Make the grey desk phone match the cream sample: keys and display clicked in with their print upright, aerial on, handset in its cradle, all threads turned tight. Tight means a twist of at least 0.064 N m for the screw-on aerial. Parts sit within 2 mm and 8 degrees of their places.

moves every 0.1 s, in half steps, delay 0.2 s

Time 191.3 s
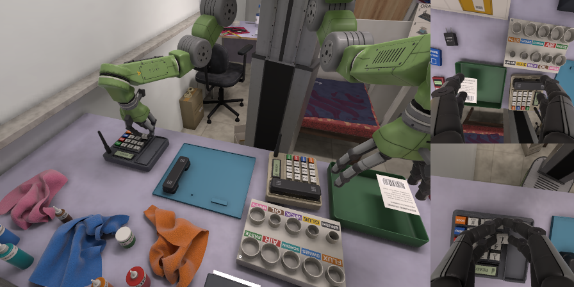C543 R433628407507596525597500477000t519494646i518507646m482517647r482483647e482569447 L583592316500600500403500523126t518574647i518426647m482426647r482574647e585553390

hold
hold
hold
hold
hold
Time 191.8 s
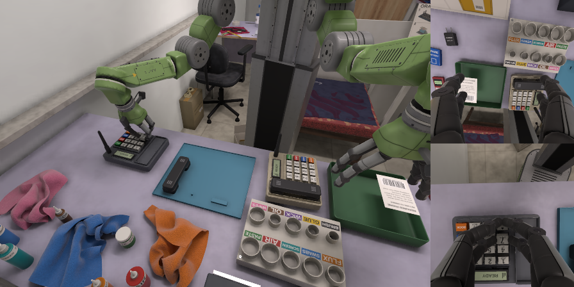C543 R431630408508597524594500467000t519494646i518507646m482517647r482483647e481570447 L583592316500600500403500523126t518574647i518426647m482426647r482574647e585553390

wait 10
R500502503500498500500i500498499r500505498
R500504503t500495500i500504500m500499499r500501499
R501502501500498500500t500487501i500513501m500504500r500496500
Rt500484501i500516501m500506500r500493500
R501494501t500488501i500513501m500506500r500493501
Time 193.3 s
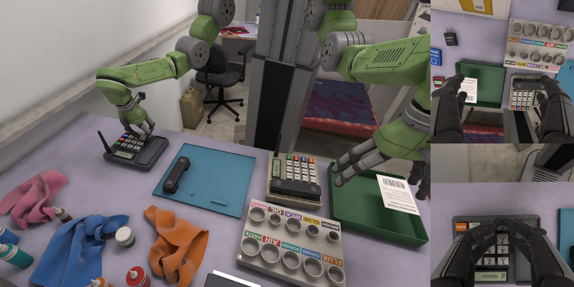C543 R431631408508597524595500468002t519491646i518509646m482518647r482483646e481570447 L583592316500600500403500523126t518574647i518426647m482426647r482574647e585553389

R500488503m500504500r500492501
Rr500495501
R500494503r500499500
Rr500501500
hold
